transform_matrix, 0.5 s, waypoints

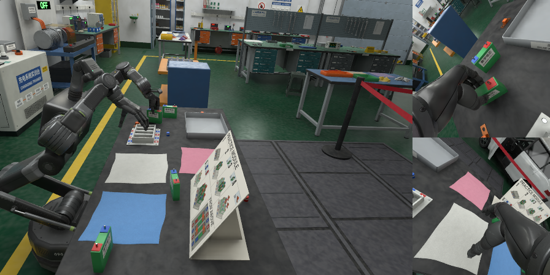R 447 -233 1005, 0 0 -100, 100 0 0, 96, tips 15 -12 123, 21 106 124, 4 106 125, -13 107 122, -28 104 102. L 484 297 881, 0 0 -100, -39 -92 0, 21, tips 16 -28 124, 21 -64 125, 4 -64 125, -12 -64 121, -28 -61 109. Base. Camera 674 -1367 1513, 9 90 -44, 100 -6 8
right matrix: 0.000 1.000 -0.003 0.447 1.000 0.000 0.001 -0.233 0.001 -0.003 -1.000 1.005; gripper: 0.096; thumb: 0.015 -0.012 0.123; index: 0.021 0.106 0.124; middle: 0.004 0.106 0.125; ring: -0.013 0.107 0.122; little: -0.028 0.104 0.102
left matrix: 0.919 -0.395 0.001 0.484 -0.395 -0.919 -0.002 0.297 0.001 0.001 -1.000 0.881; gripper: 0.021; thumb: 0.016 -0.028 0.124; index: 0.021 -0.064 0.125; middle: 0.004 -0.064 0.125; ring: -0.012 -0.064 0.121; little: -0.028 -0.061 0.109
base: 0.000 0.000 0.000

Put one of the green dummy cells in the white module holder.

right matrix: 0.000 1.000 -0.002 0.447 1.000 0.000 0.000 -0.233 0.000 -0.002 -1.000 1.005
left matrix: 0.919 -0.393 0.001 0.484 -0.393 -0.919 -0.001 0.297 0.001 0.000 -1.000 0.943; gripper: 0.006; thumb: 0.018 -0.061 0.110; index: 0.020 -0.044 0.118; middle: 0.005 -0.055 0.121; ring: -0.012 -0.059 0.120; little: -0.027 -0.060 0.109
